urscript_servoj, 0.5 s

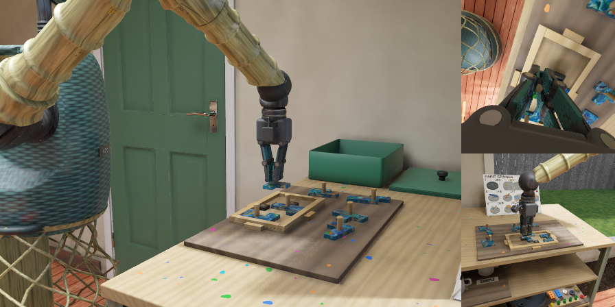R joints 128 20 51 108 -60 -60 -8, 675 9 100, 1 0 -100, 97 -25 1, 8. Torso joints 569. Base. Camera 792 -1140 370, -20 96 -18, 98 20 -1
servoj([2.2314, 0.3422, 0.8862, 1.8817, -1.0421, -1.0445, -0.1432])
rq_move(237)
set_torso([0.569])
set_base([0.000, 0.000, 0.0000])

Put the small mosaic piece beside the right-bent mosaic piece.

servoj([2.2263, 0.3418, 0.8772, 1.8849, -1.0358, -1.0293, -0.1140])
rq_move(255)
set_base([0.000, 0.000, -0.0003])
